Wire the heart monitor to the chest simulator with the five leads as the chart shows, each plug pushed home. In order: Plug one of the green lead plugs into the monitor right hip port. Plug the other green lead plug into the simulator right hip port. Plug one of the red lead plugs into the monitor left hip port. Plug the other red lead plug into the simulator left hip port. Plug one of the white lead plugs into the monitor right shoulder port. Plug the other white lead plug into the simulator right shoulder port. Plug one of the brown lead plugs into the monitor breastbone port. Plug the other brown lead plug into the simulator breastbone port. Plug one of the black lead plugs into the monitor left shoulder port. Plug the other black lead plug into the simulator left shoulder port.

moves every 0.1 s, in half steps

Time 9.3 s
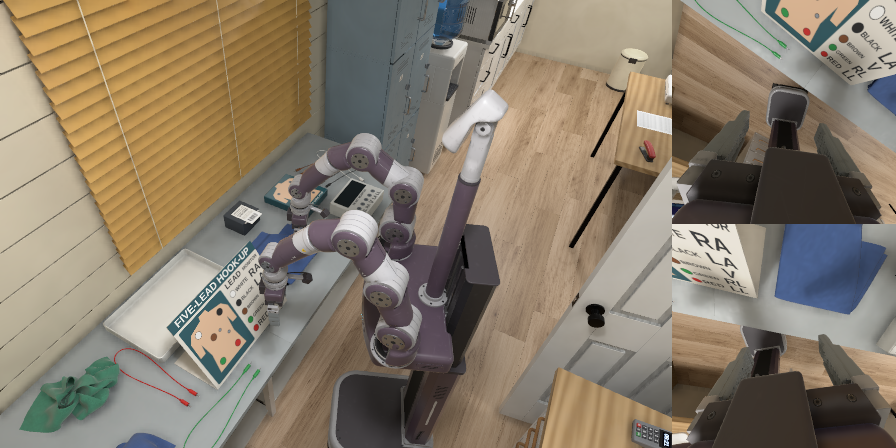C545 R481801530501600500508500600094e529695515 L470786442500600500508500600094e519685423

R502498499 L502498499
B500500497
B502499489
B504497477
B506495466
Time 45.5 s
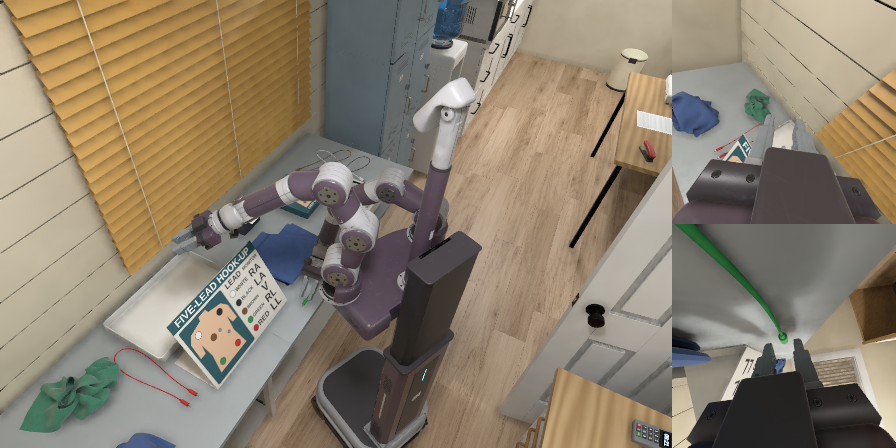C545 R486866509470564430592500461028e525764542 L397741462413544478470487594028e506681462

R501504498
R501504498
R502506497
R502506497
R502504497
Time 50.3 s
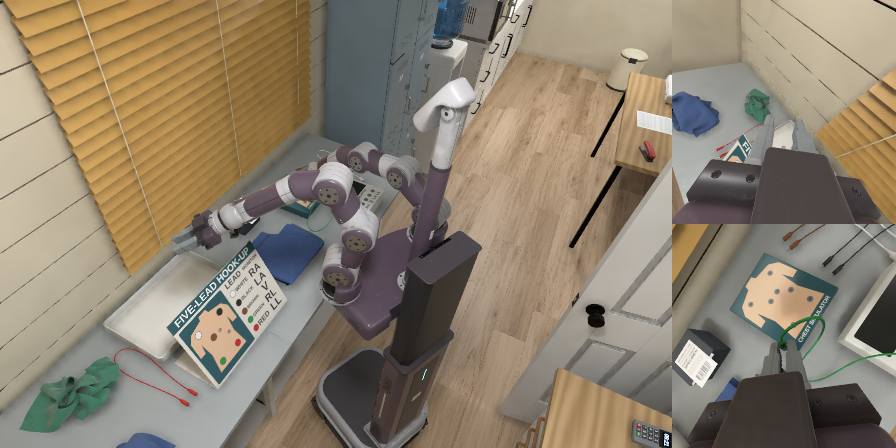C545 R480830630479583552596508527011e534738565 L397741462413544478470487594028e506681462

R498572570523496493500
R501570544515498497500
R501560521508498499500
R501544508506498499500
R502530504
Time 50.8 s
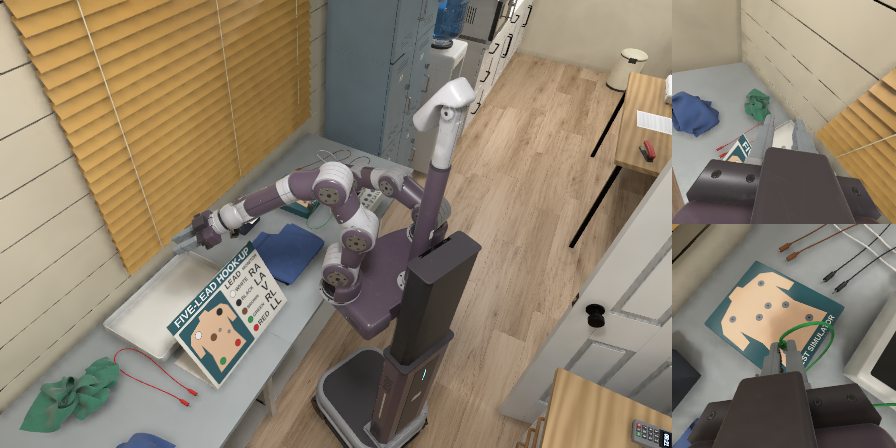C545 R479846641481577561596500529011e533761568 L398741462413544478470487594028e507681462

R502514501502500501500
hold
hold
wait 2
R502502497
R501506496
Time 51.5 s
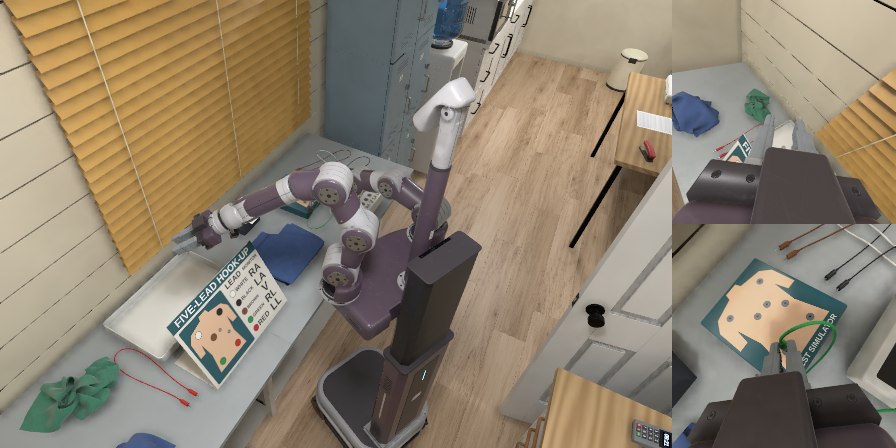C545 R479849641481577561596500529011e533764568 L397741462413544478470487594028e506681462

R501508496
R501508496
R502508497
R502510497
R504510498
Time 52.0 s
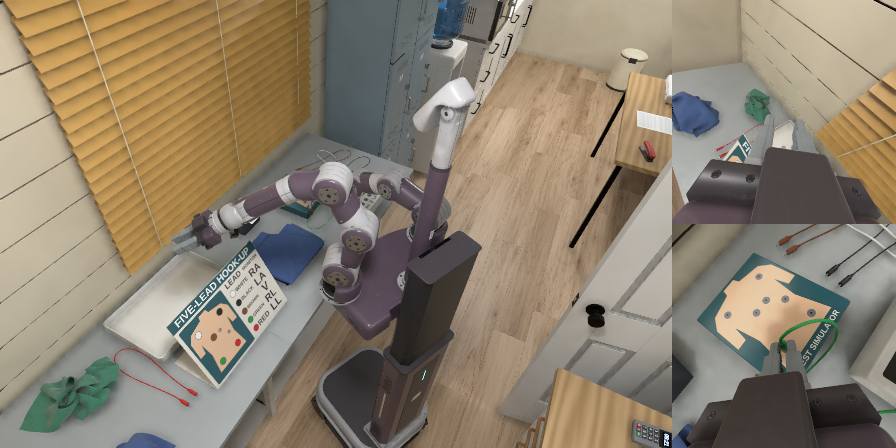C545 R479852640481577561596500529011e533767568 L397741462413544478470487594028e506681462

R503510500
R503510500
R501510498
R501508498
R503508500
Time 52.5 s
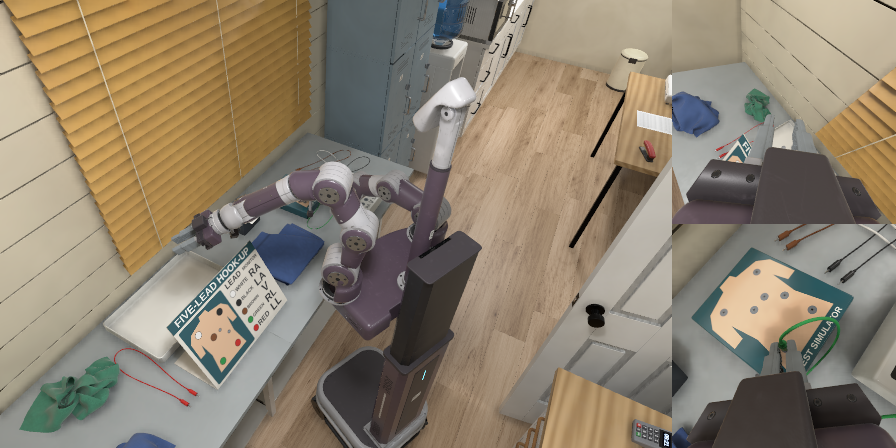C545 R479854640481576562596500529011e533770567 L397741462413544478470487594028e506681462

R504512498
R502514497
R502516497
R502514497
R502518497
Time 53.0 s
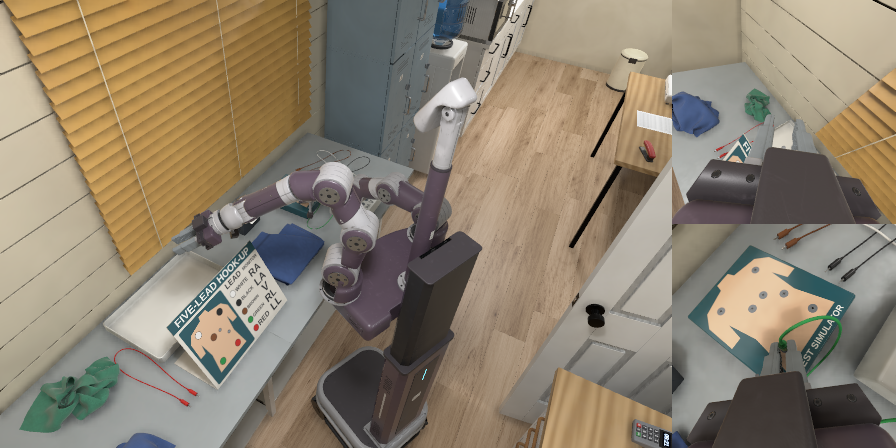C545 R479856641481576562596500529011e533773567 L398741461413544478470487594028e506681462

R502520497
R504524498
R504526498
R504526495
R504530495
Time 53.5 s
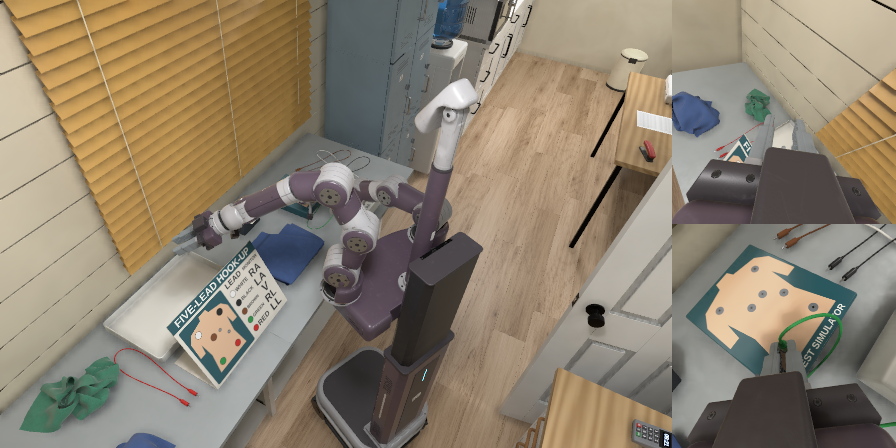C545 R479858641481575564596500529011e533776567 L398741461413544479470486594028e506681462

R499504504500500500500
hold
hold
hold
hold
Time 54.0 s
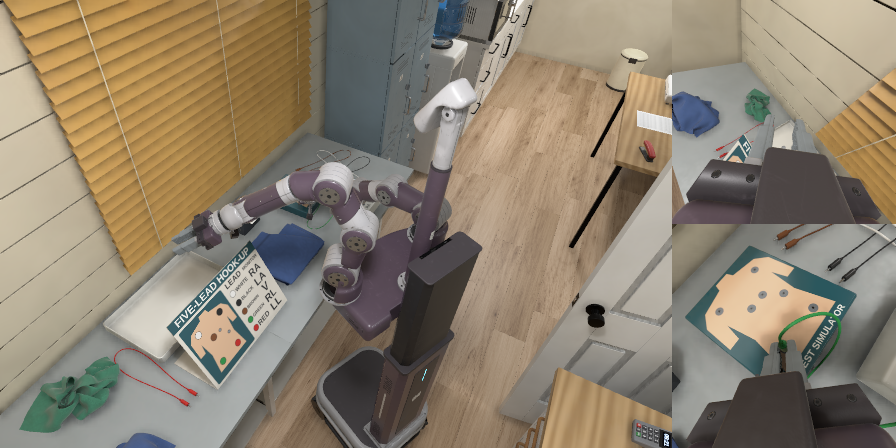C545 R478858641482575564596499528011e533776567 L398741461413544478470487594028e506681462

hold
R499502502
hold
R499500502
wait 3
R499502502499500502510
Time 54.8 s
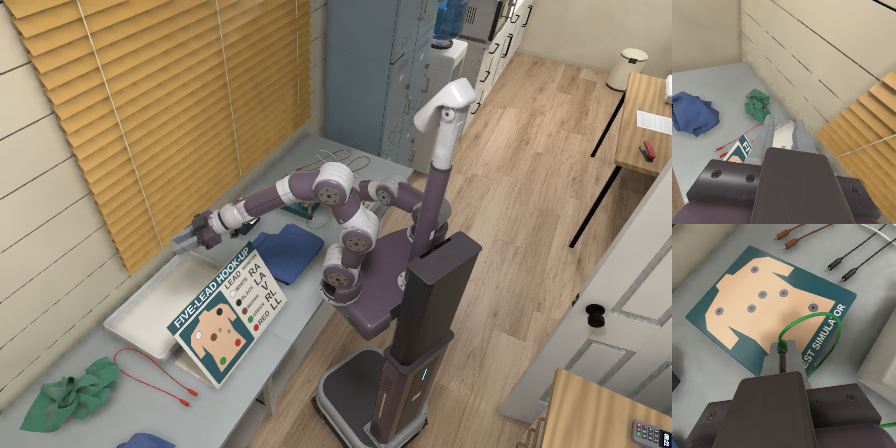C545 R478858641482575564596499528011e533776567 L398741462413544478470487594028e506681462

R499502502499500502508
hold
hold
R504492498
R506478489
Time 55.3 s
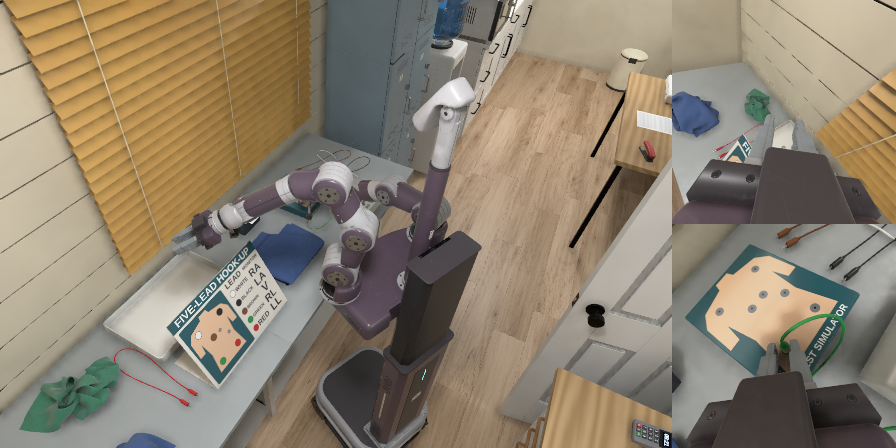C545 R478858641481575563596500528019e533776567 L397741462413544478470487594028e507681462

R509464479
R512440469
R517422463500500500509
R520398462497506498500
R525382466494512495500
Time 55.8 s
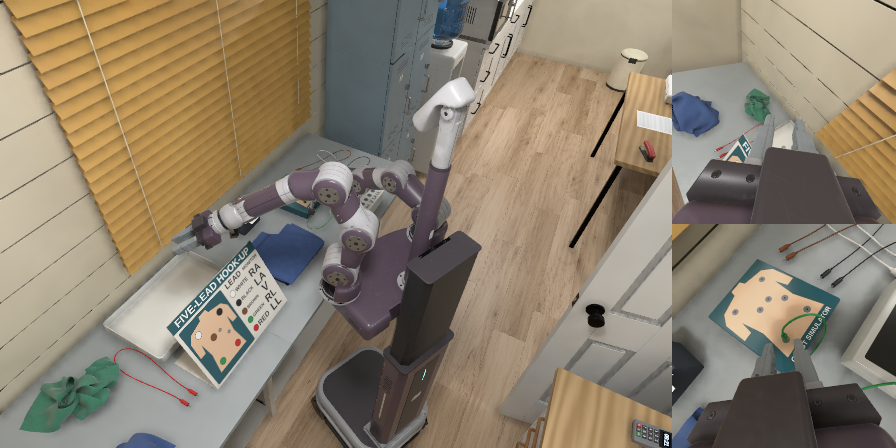C545 R481841634482575563596500528028e535756562 L397741462413544478470487594028e506681462

R538376472492518494500
R556380475489524491500
R578394473488528490500
R597410468485530490500
R611426463482532491500
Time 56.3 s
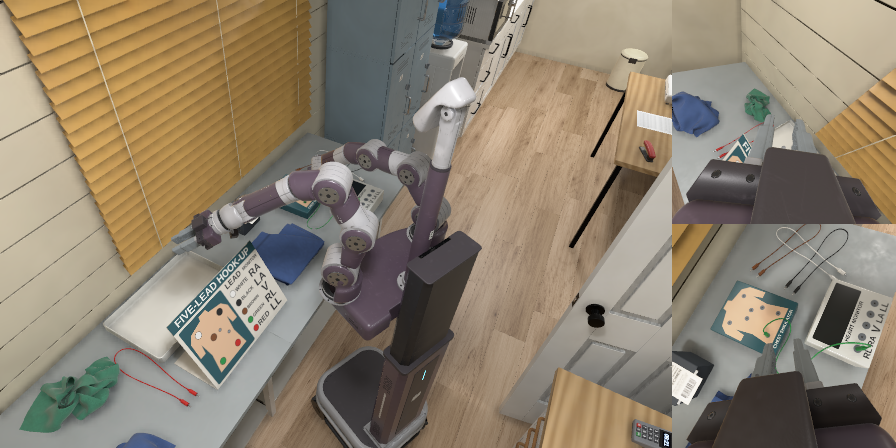C545 R497812626499581559600496508028e542725556 L397741462413544478470487594028e506681462

R618438461479534491500
R622446459478536493500
R625452459475536496500
R626456458474536500500
R626458458473536502500
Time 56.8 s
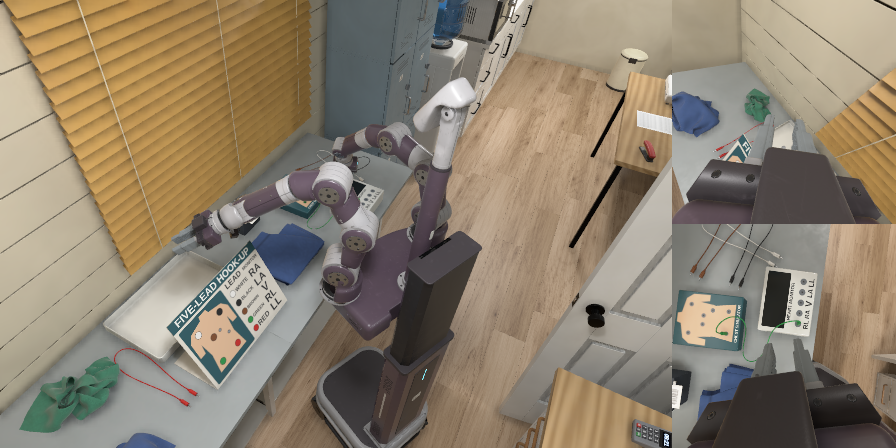C545 R528798616516590540597492479028e558706551 L397741462413544478470487594028e506681462

R629458457473534504500
R627458456475532508500e569440481 Le500502500
R629458457477530510500
R629460457480528512500
R627460456482526513500
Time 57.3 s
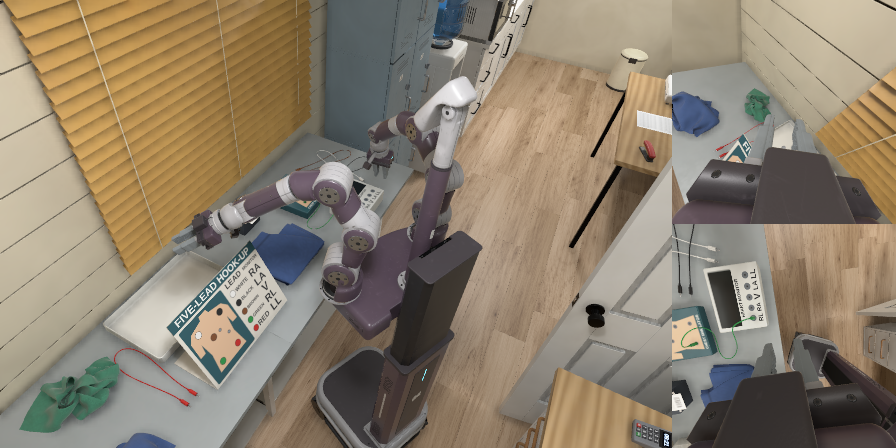C545 R561787605515598516589494454028e577692544 L398741462413544478470487594028e506681462

R625460456484524513500
R623462458489522514500
R623466458490518512500
R614470460493514509500
R603474464495512506500
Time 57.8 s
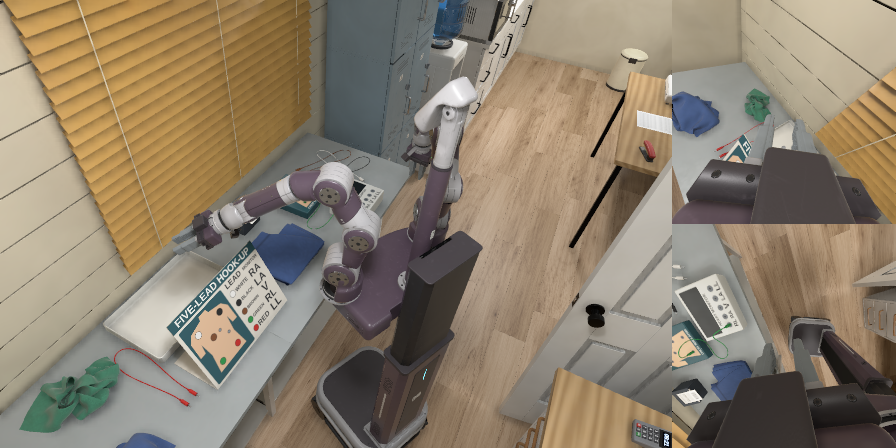C545 R592778594503600505580501440028e590685531 L398741462413544478470487594028e506681462

R587480472496508505500
R570488477
R549492483498502499500
R533496488
R518498494
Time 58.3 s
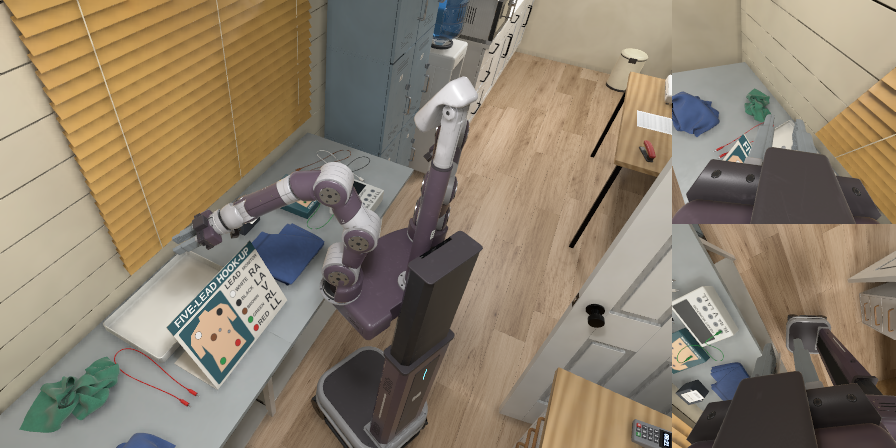C545 R609775588500600504577502437028e592684528 L398741462413544478470487594028e506681462

hold
hold
hold
B499502499
B496507498
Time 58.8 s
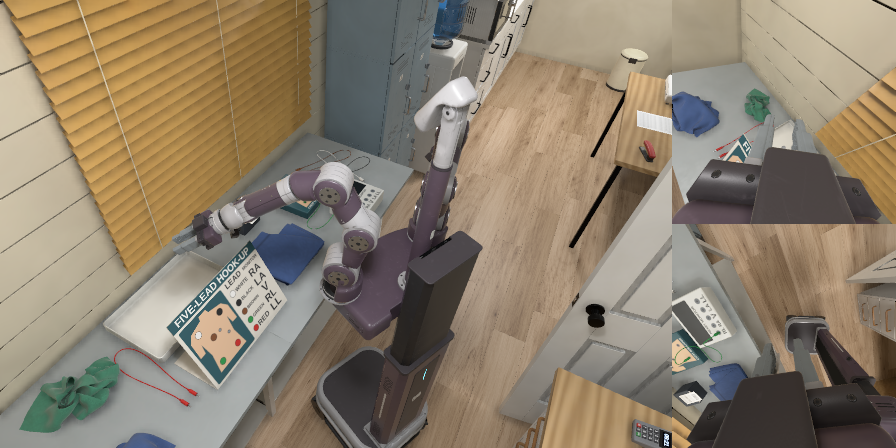C545 R609775588501600503577502437028e592684528 L398741462413544478470487594028e506681462

R500498497 B491514497
B486522495
B482530492
B478537490
B474543489
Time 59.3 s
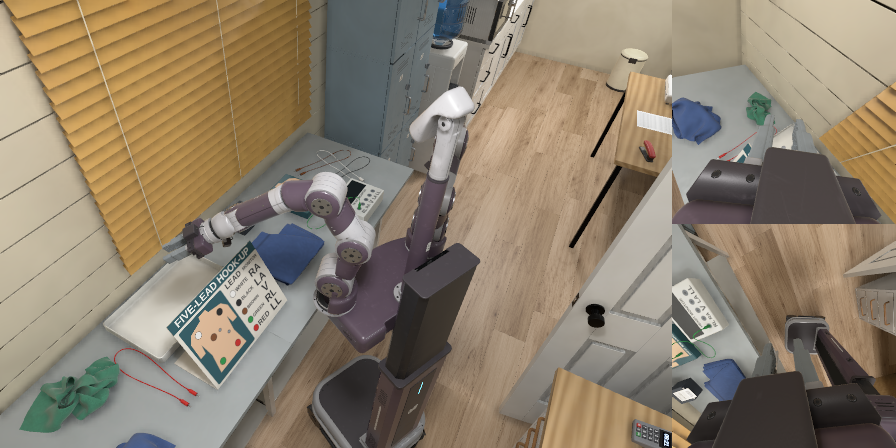C545 R607775573501600503576502435028e588683513 L392741451412544480472487595028e500681449

B471548488
B469553487
B466557486
B465559485
B464561484
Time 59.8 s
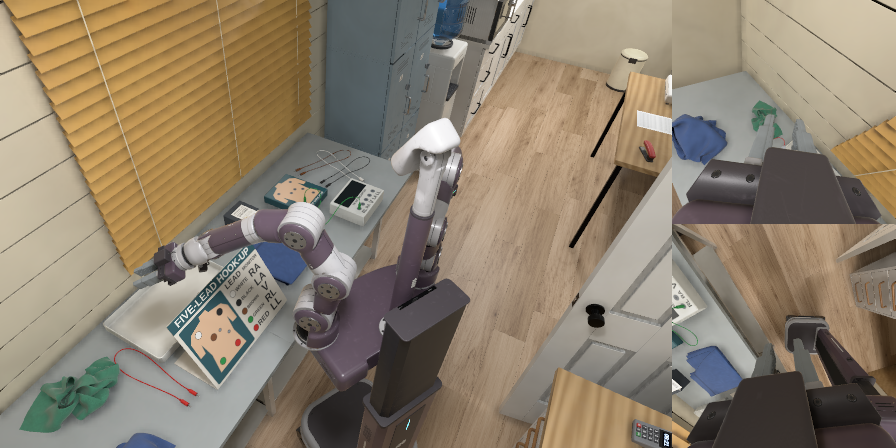C545 R599775539501600503572502431028e577684481 L379741429412544485477487596028e487681421

B463562484
B463561485
B464560485
B466557485
B468554486
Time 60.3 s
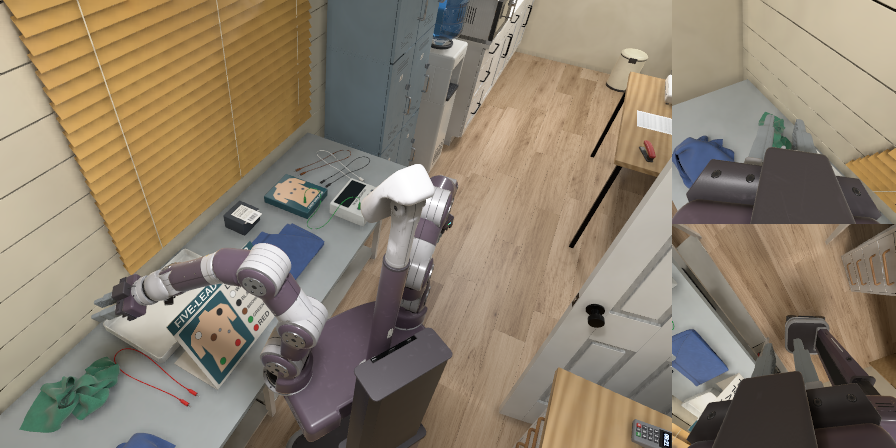C545 R589775502501600503568502427028e564684445 L363741404411544490482487598028e470681391

B471549488
B474544489
B477538490
B481532492
B485525494
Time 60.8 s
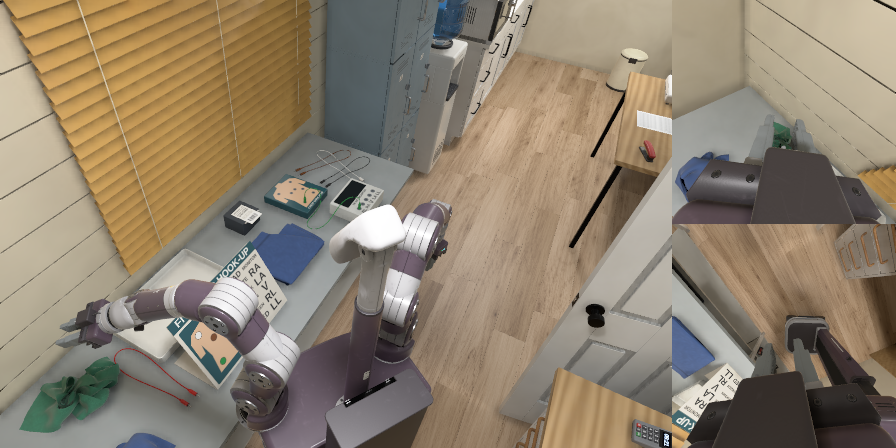C545 R581775478501600504566502425028e553684421 L351741389411544493486487598028e457681370

B490517496
B494509497
hold
hold
hold
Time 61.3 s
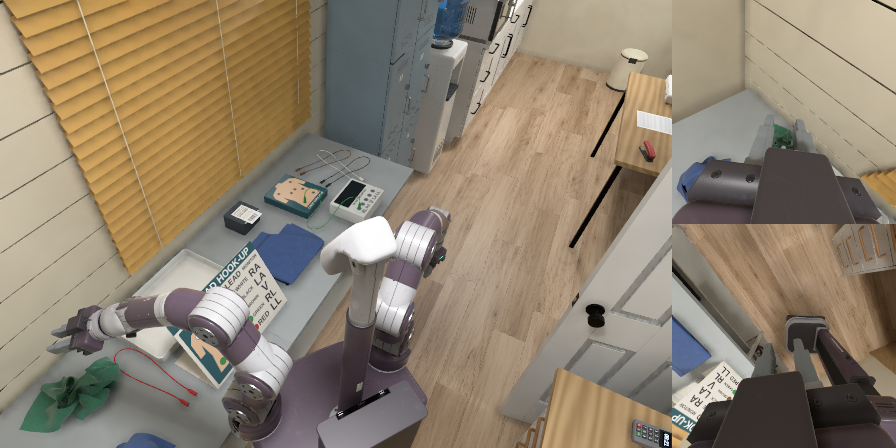C545 R579775471501600503565502424028e551684416 L348741385410544494487487598028e455681366

hold
hold
L501482498499500497509
L510472503497500496500
Re500500500 L531508514491502486500e501476503
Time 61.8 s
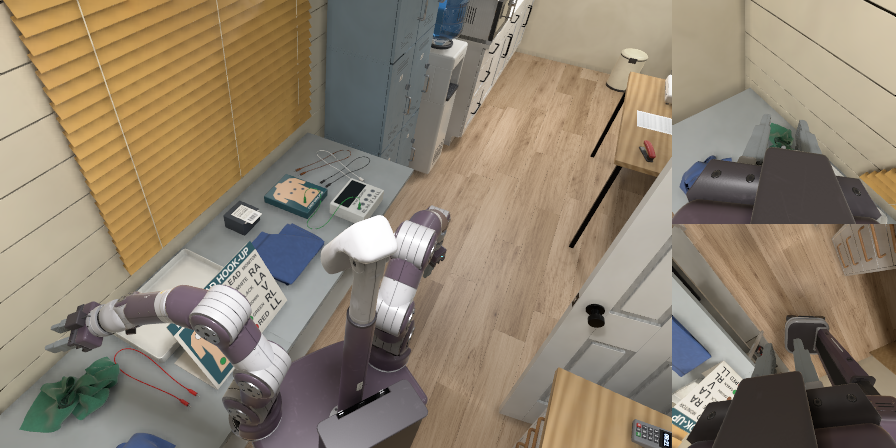C545 R578775471501600503565502424028e551684416 L349738385411546494487488598037e456680365

L547560523486502476500e485480510
Re501498503 L550602525481502467500e467492523
L548620524481504460500
L546624520479506455500
L542618518478508452500
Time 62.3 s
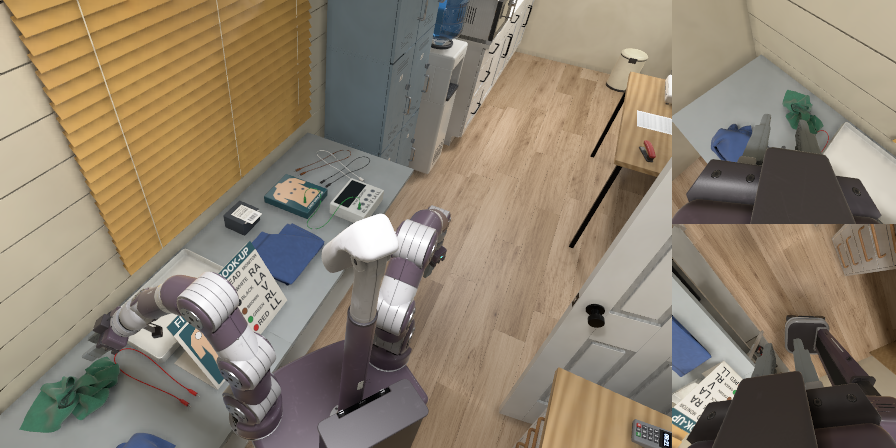C545 R578775471501600503565502424028e551683416 L361762391428569487489508599037e447678372

L542614516479510450500
L538608514482512449500
L537604515485514449500
L535602515487514448500
L535600515489514449500
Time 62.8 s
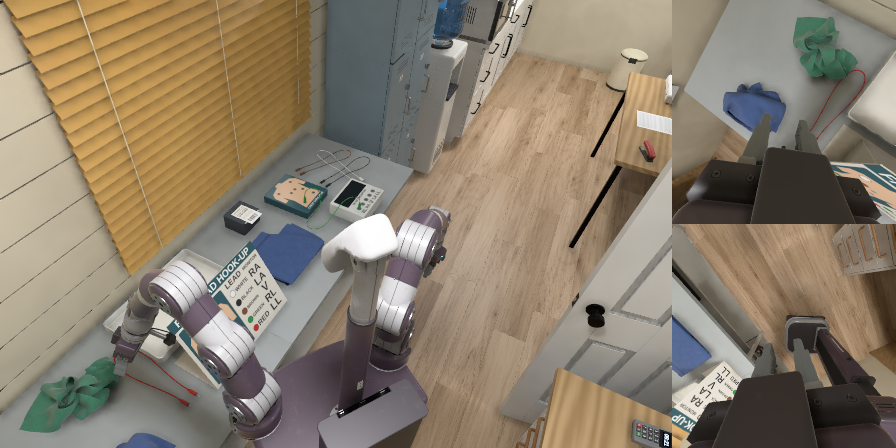C545 R578775472501600503565502424028e551683416 L371791396465591479508526596037e429686384

L536602513491516450500
L536604513494516449500
L536608513496516448500
L538612514499516447500
L538616514501516448500
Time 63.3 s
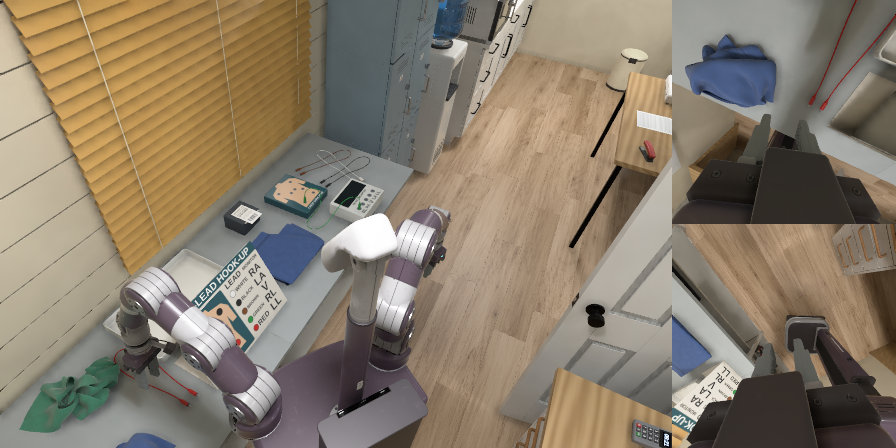C545 R578775472501600503565502424028e551683416 L380820400507596474534522592037e408707395

L536620513503514452500
L535622512505512457500
L531616510506510464500
L528606511505508473500
L526588512505506482500
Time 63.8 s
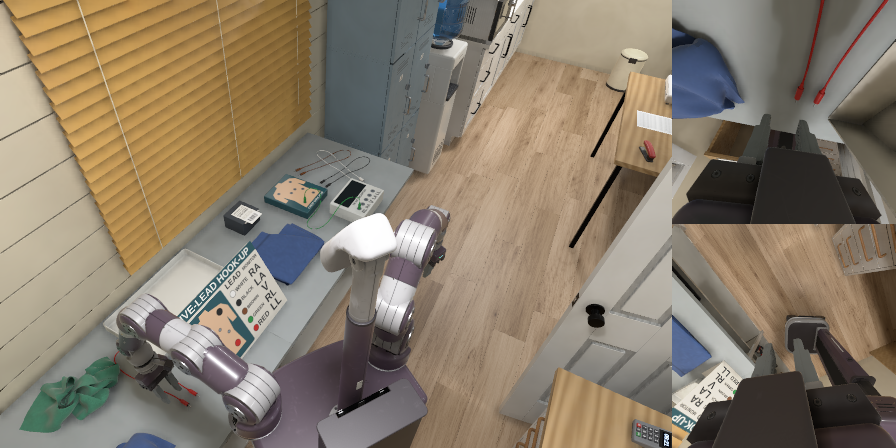C545 R578775472501600503565502424028e551683416 L389851404540588474548503588037e395741401

L523570512505504491500
L517548511
L511530508
L507514504
hold
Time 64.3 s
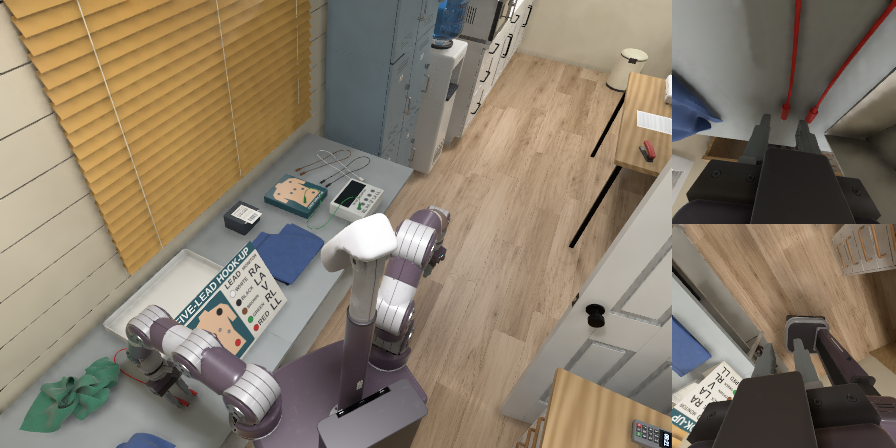C545 R578775472501600503565502424028e551683416 L393863407544586475550500587037e395753404

hold
hold
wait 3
L502496496
hold
hold
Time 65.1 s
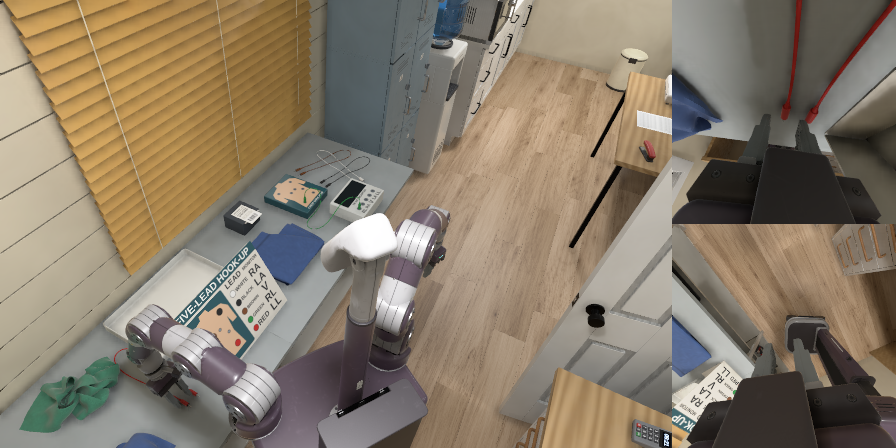C545 R578775472501600503565502424028e551683416 L393863406543587475550500587037e395753403

hold
L500500500500500500491
L499504502
L499508502
L501508503
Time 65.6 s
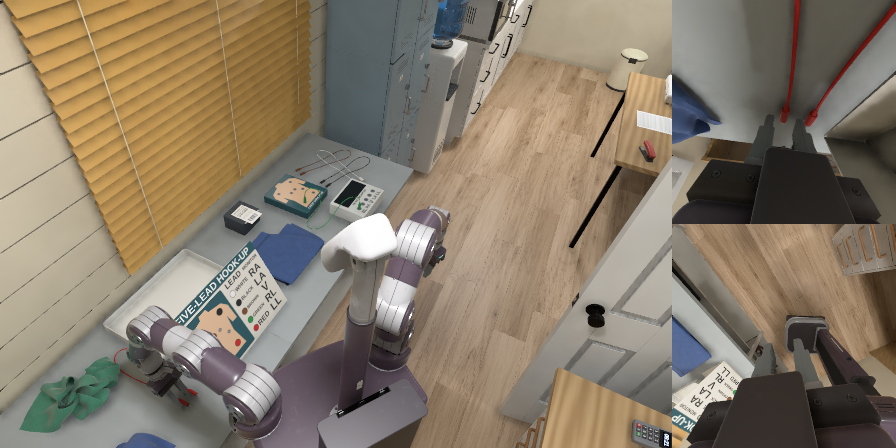C545 R578775472501600503565502424028e551683416 L392865407543587475550500587028e395754404

L499508502500500500500
L500508500
L501510498
L502508496
L502506496
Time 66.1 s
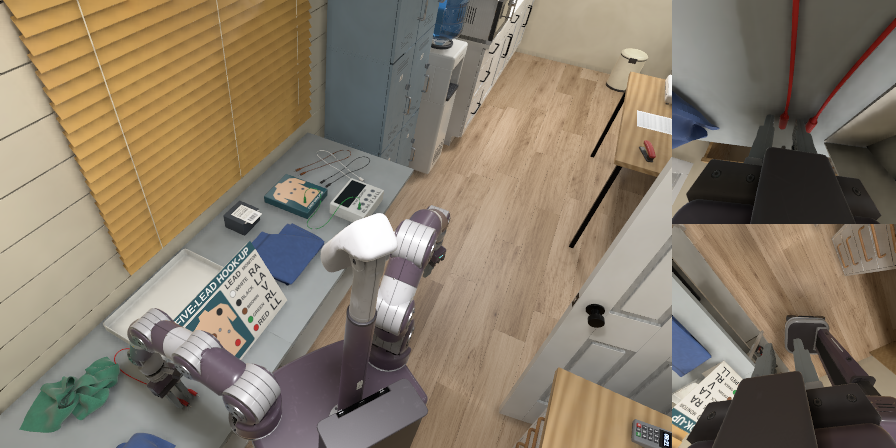C545 R578775472501600503565502424028e551683416 L392867407544586475550500587028e395757404

L502504496
L501504498
L501506498
L501506498
L501506498
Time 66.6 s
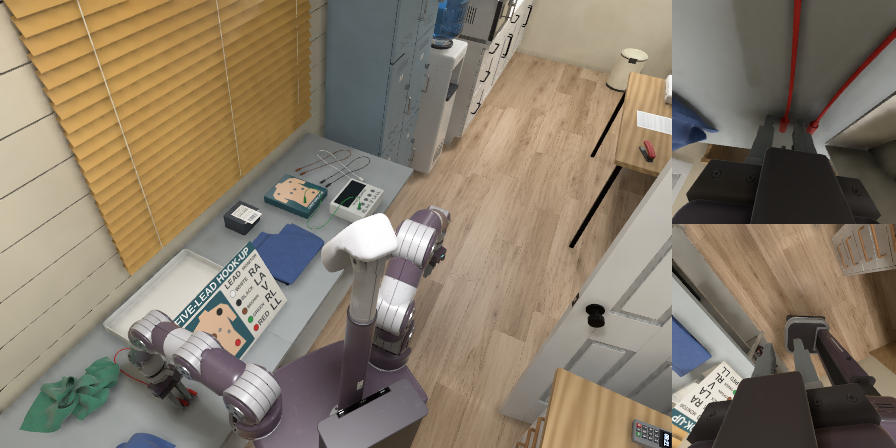C545 R579775472501600503565502424028e551683416 L392868407543587475550500587028e395759404

L501498498
hold
hold
hold
hold
hold
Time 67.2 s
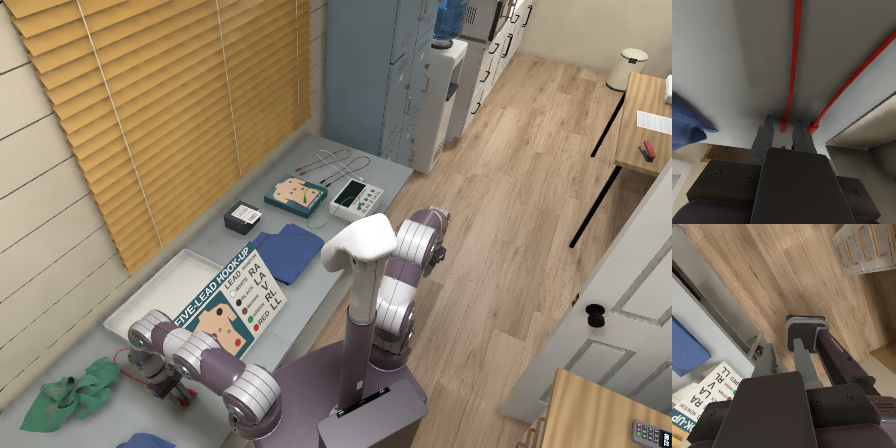C545 R578775472501600503565502424028e551683416 L392868407543587475550500587028e395758403

L503498499500500500472
hold
hold
hold
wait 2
L486474504503498504500
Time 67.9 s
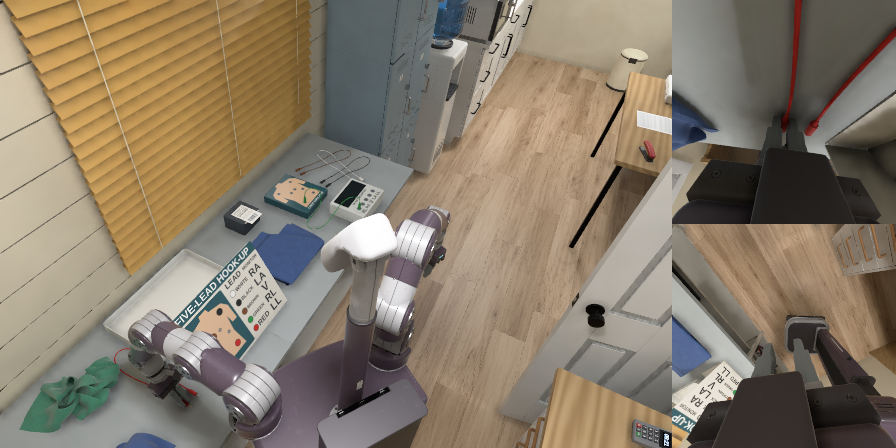C545 R578775472501600503565502424028e551683416 L392868407544586475550500587010e395758404

L470446509504498509500
L455420512509498514500
L448402513509498516500
L440388515510496519500
L437380516511496522500
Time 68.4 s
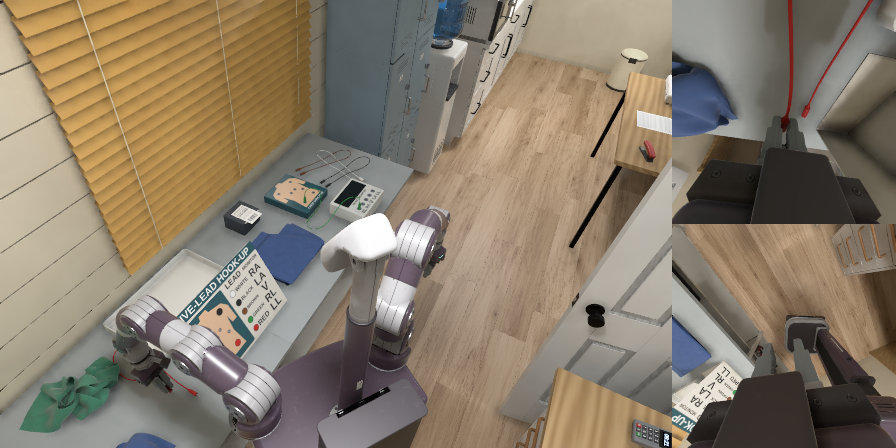C545 R578775472501600503565502424028e551683416 L380847410532593483548500588010e396737401

L437374516512498525500
L440372515514498525500
L442372514514498525500
L446370512513496527500
L449368511514496528500
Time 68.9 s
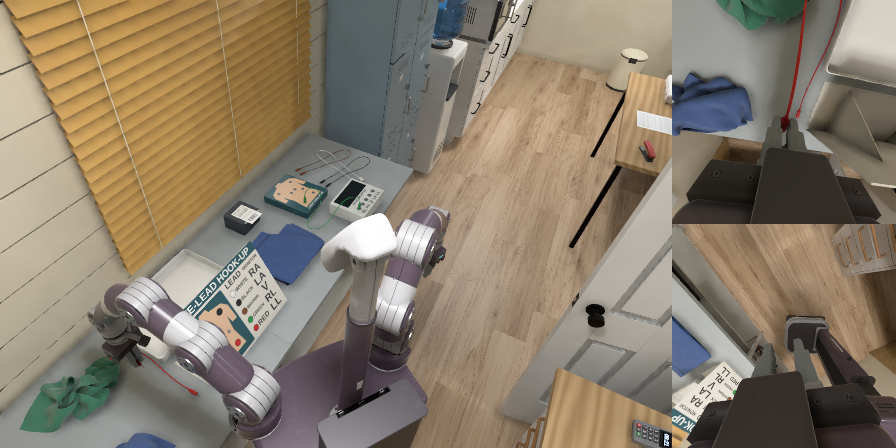C545 R578775472501600503565501424028e551683416 L364814415509600496545500589010e404710393

L451366510514498528500
L455366508514498528500
L458364507514498528500
L465364506512498529500
L469360503513498530500
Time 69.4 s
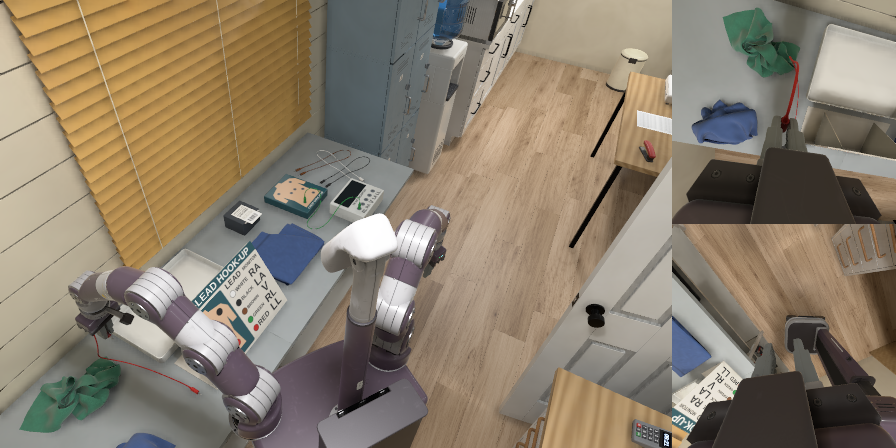C545 R578775472501600503565502424028e551683416 L353778417482598509544500590010e418692384

L474360502513498530500
L480358498513498530500
L486358497513498530500
L491358495513500530500
L497358494513500530500
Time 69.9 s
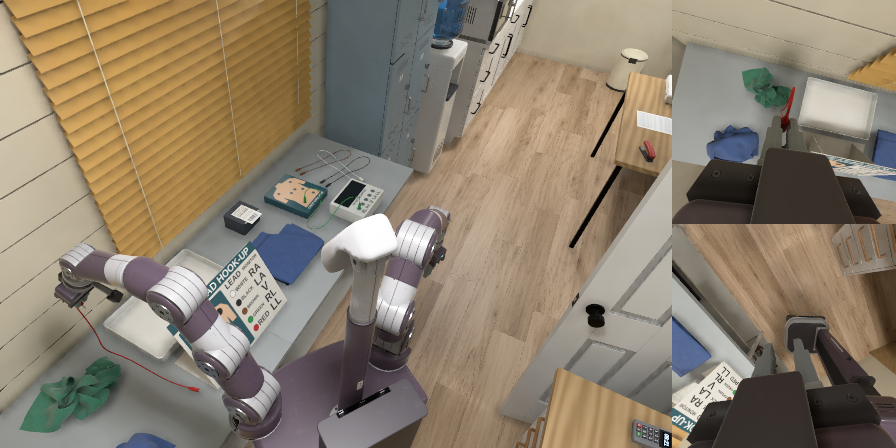C545 R578775471501600503565502424028e551683416 L348741417456587521543500590010e434681376

L502358492513498530500
L508368489513498527500
L513382489510498524500
L512404491510500519500
L511424492508500515500
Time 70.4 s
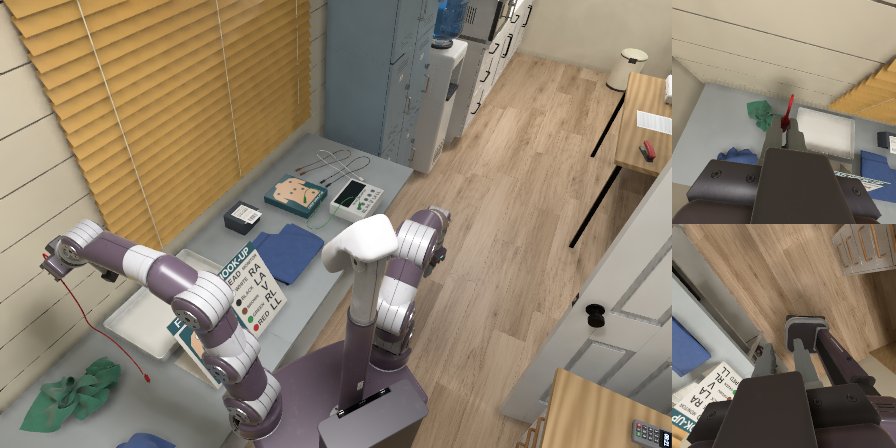C545 R579775471501600503565502424028e551683416 L350708414437572529542500591010e448676369

L508448493505500512500
L507464495502500508500
L504482497
hold
hold
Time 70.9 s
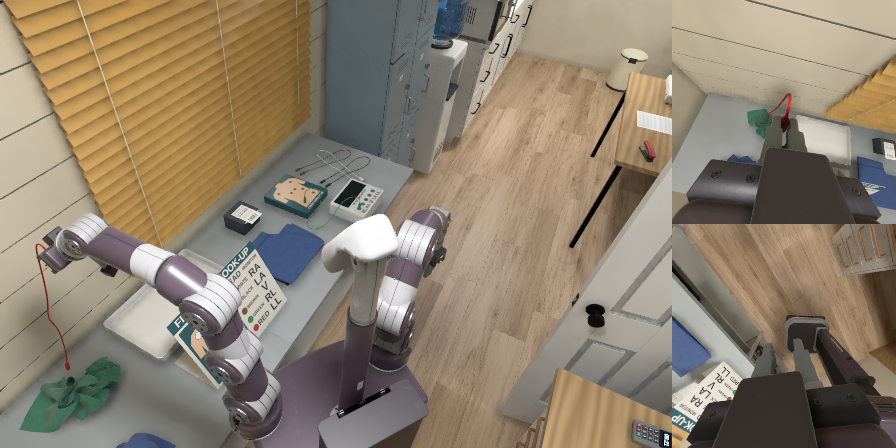C545 R578775471501600503565502424028e551683416 L352700413433568531542500591010e451675368

hold
hold
L501500498
hold
hold
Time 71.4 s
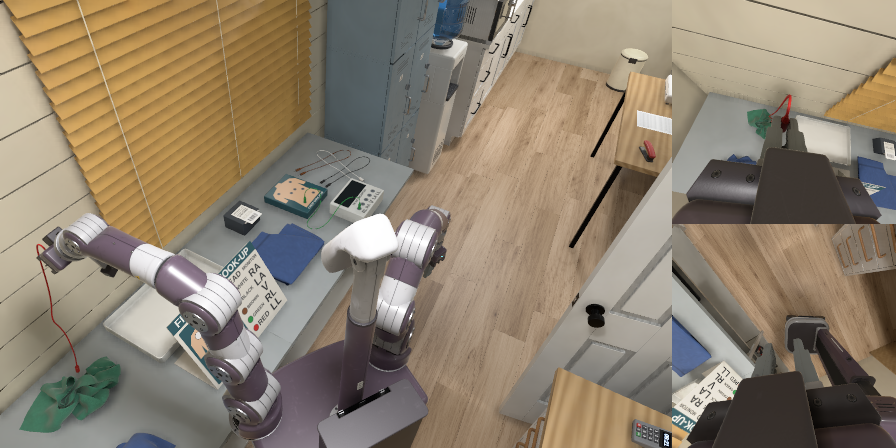C545 R578775471501600503565502424028e551683416 L352701413433568531542500591010e451675368

hold
hold
hold
hold
hold
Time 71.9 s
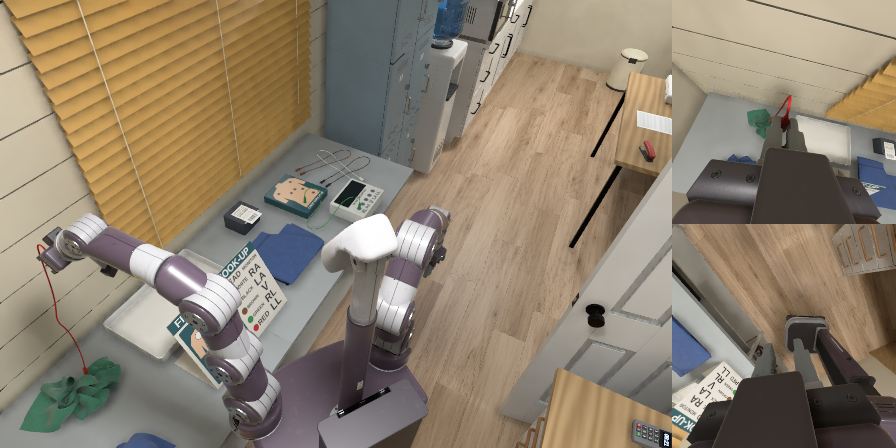C545 R578775471501600503565502424028e551683416 L352701413433568531542500591010e451675368

hold
hold
hold
hold
hold
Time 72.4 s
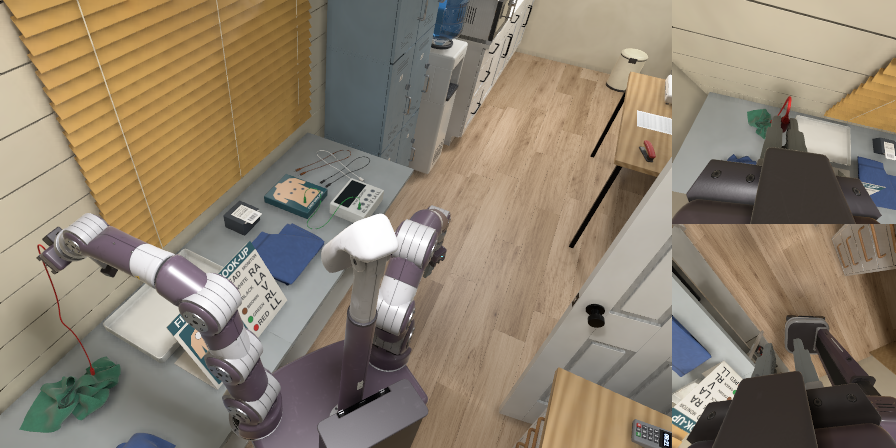C545 R578775471501600503565502424028e551683416 L352701413433568531542500591010e451675368

hold
hold
hold
hold
hold
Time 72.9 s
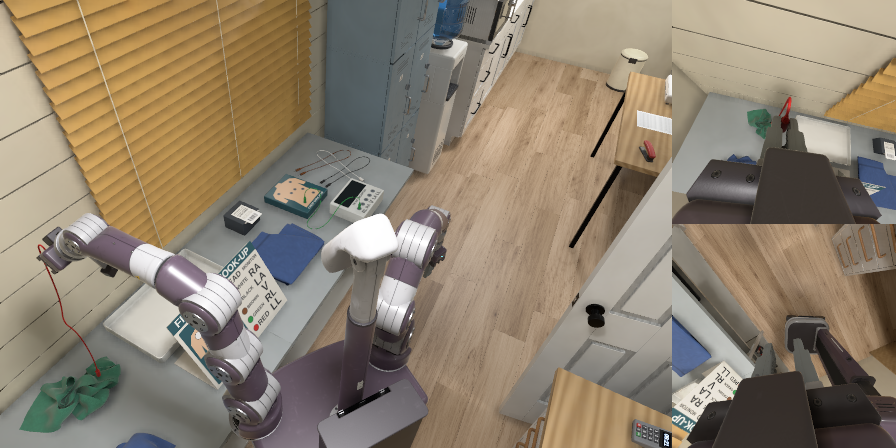C545 R578775471501600503565502424028e551683416 L352701413433568531542500591010e451675368

hold
hold
hold
hold
hold
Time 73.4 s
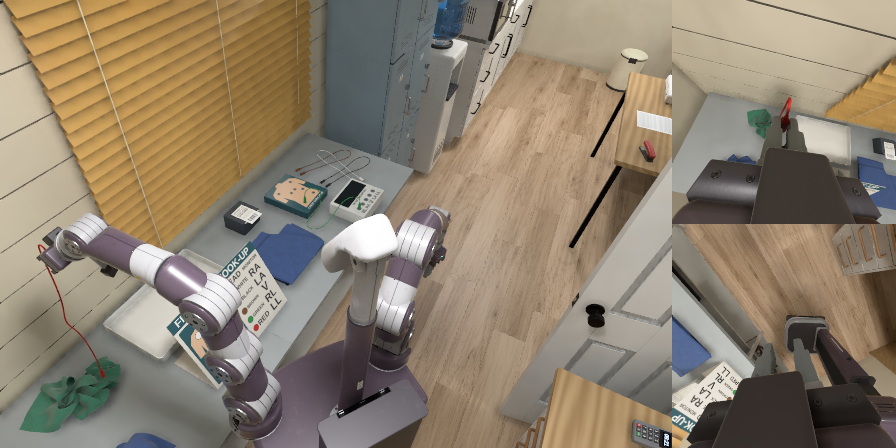C545 R578775471501600503565502424028e551683416 L352701413433568531542500591010e451675368

hold
hold
hold
hold
hold
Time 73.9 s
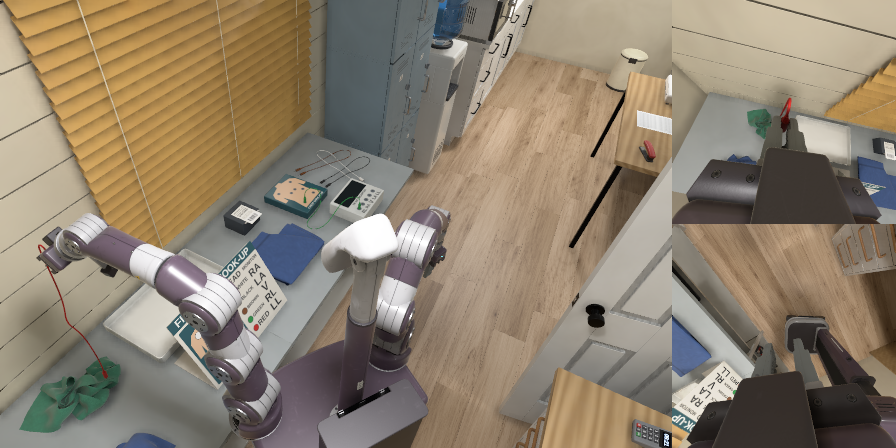C545 R578775471501600503565502424028e551683416 L352701413433568531542500591010e451675368

hold
hold
hold
hold
hold
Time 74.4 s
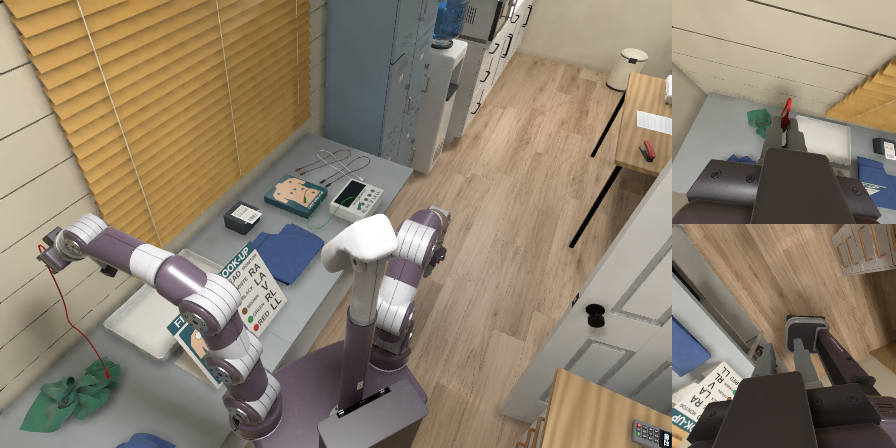C545 R578775471501600503565502424028e551683416 L352701413433568531542500591010e451675368

hold
hold
hold
hold
hold
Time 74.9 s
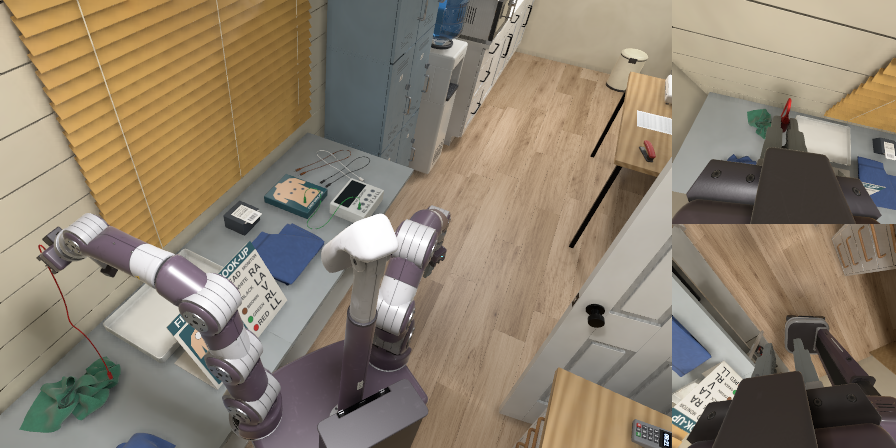C545 R578775471501600503565502424028e551683416 L352701413433568531542500591010e451675368

hold
hold
hold
hold
hold
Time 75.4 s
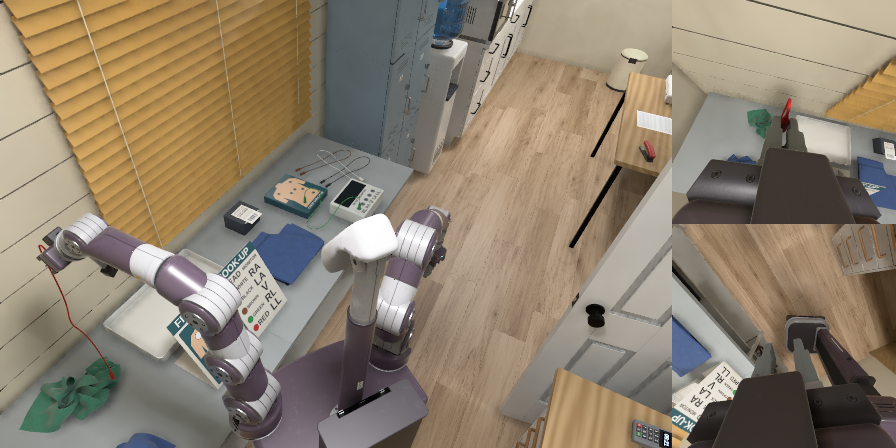C545 R578775471501600503565502424028e551683416 L352701413433568531542500591010e451675368

hold
hold
hold
hold
hold
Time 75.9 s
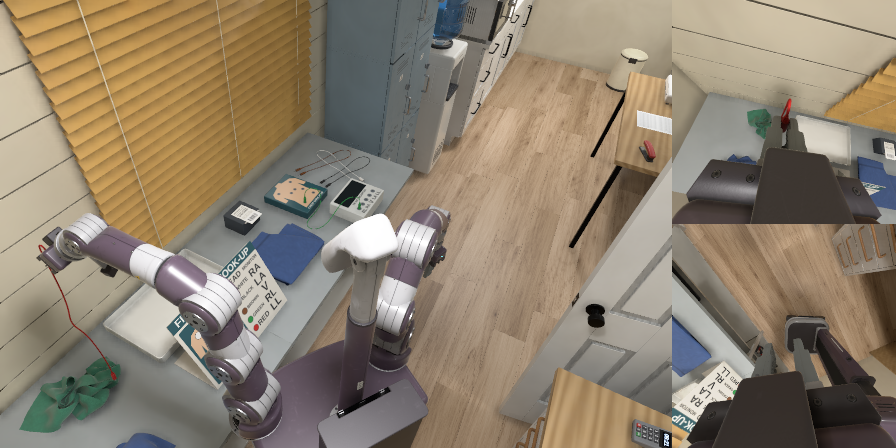C545 R578775471501600503565502424028e551683416 L352701413433568531542500591010e451675368

hold
hold
hold
hold
hold
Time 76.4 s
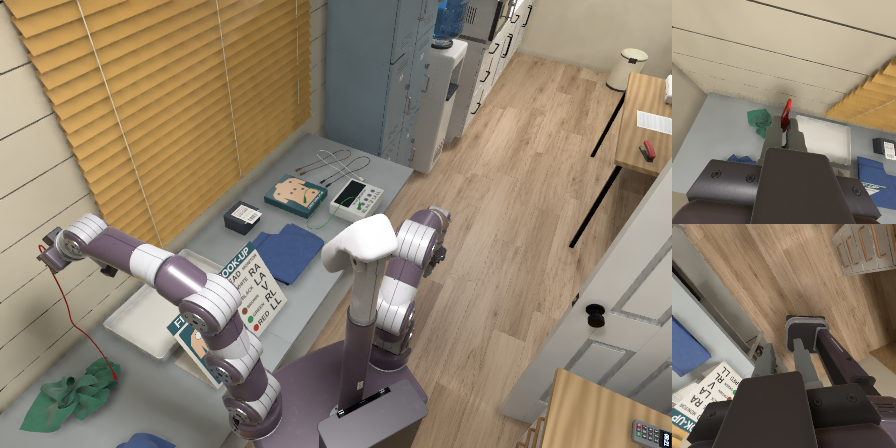C545 R578775471501600503565502424028e551683416 L352701413433568531542500591010e451675368

hold
hold
hold
hold
hold
